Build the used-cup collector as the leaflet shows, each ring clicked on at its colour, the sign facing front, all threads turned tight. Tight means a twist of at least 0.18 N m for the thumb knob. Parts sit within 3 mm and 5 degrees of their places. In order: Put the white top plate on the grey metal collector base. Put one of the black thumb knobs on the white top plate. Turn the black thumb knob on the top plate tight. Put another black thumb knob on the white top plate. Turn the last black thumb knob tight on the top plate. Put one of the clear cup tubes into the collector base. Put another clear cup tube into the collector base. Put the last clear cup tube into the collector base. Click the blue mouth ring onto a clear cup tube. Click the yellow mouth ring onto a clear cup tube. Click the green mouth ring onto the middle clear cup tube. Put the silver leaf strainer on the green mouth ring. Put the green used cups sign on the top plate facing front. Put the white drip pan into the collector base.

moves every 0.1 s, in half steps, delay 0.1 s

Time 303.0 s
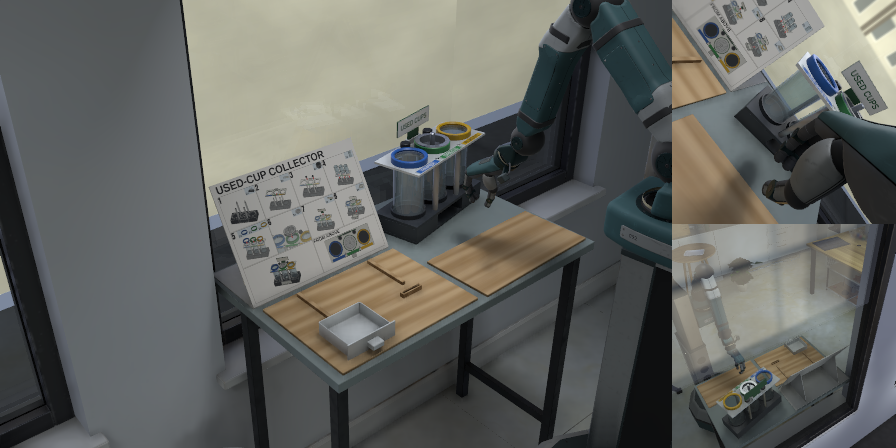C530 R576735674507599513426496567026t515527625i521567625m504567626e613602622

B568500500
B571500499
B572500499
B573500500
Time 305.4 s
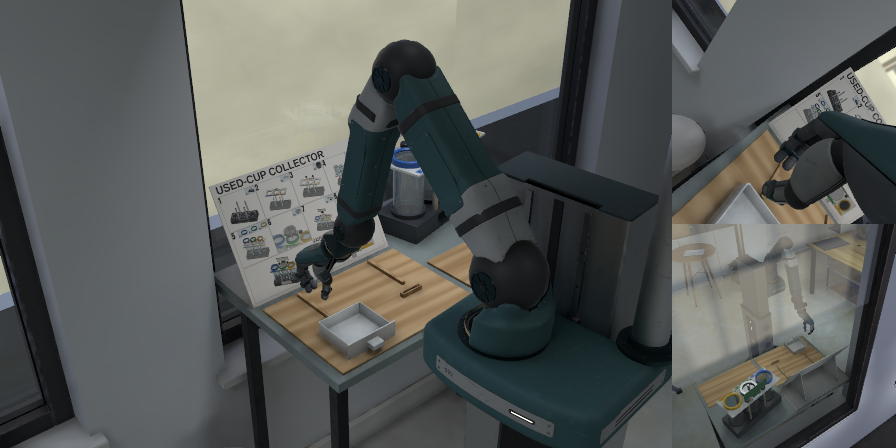C530 R481735584507599513426497568026t515527625i521567625m504567626e520602535

hold
R513506490
R531514479502504502500
R554524471505508505500
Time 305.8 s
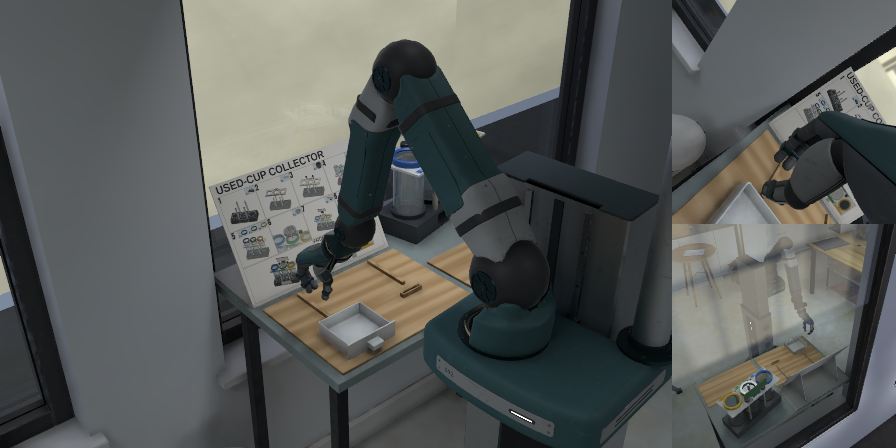C530 R483736583507599513427496568026t515527625i521567625m504567626e521602535

R572534469507512509500
R576542470509514509500
R571544477509514507500
R552536486505510505500
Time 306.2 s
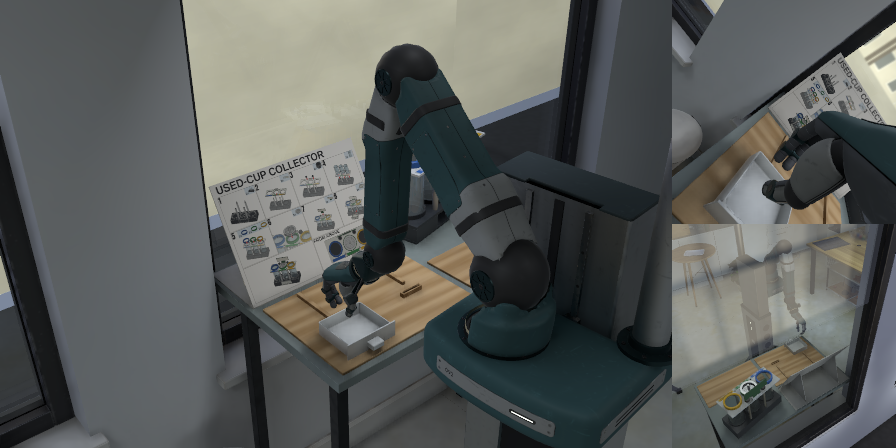C530 R498744576503598519434488574026t515527625i521567625m504567626e522608543

R531528491502506502500
R516524496
R506522499
R502514502
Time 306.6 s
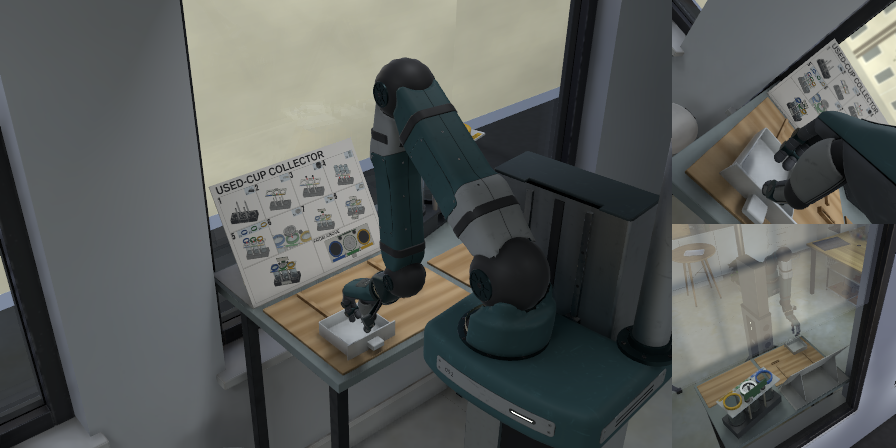C530 R503749574502598521437485576026t515527625i521567625m504567626e521613547

hold
hold
R500514500
R498530502498502500500
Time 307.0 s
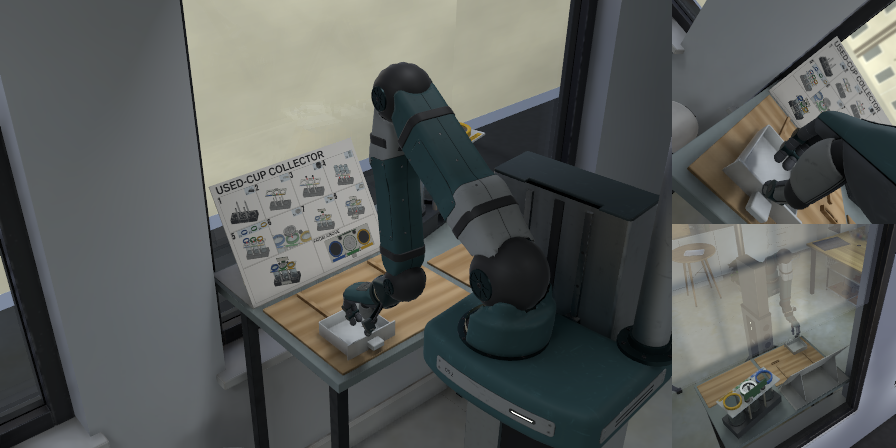C530 R504751575502598521437486576026t515527625i521567625m504567626e521616549

R498534502
R500530502
R502528500
R500524500
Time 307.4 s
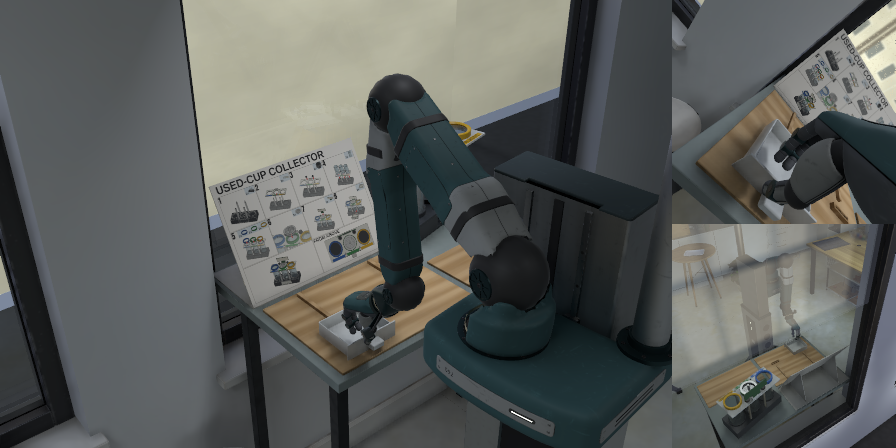C530 R503759575503598520438486577026t515527625i521567625m504567626e519623553

R500514500
hold
R500500500
hold
